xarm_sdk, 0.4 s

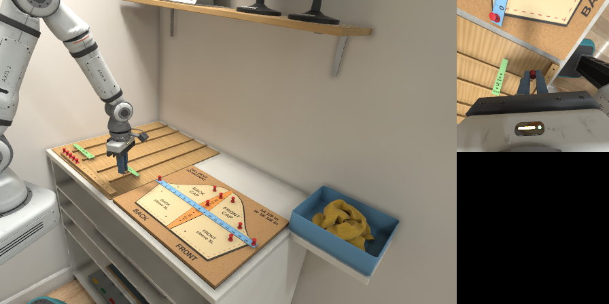R 392 -152 87, 0 0 -100, -98 -18 0, 12. Base. Camera -355 -787 665, 85 28 -45, 36 -93 10
arm.set_servo_cartesian([392.5, -151.9, 86.9, -179.8, 0.0, -79.7])
arm.set_gripper_position(90)
base.move(0.0, 0.0, 0.0)

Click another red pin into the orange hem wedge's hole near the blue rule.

arm.set_servo_cartesian([385.5, -256.6, 86.1, -180.0, -0.4, -79.7])
arm.set_gripper_position(0)
base.move(-0.1, 0.0, 0.0)
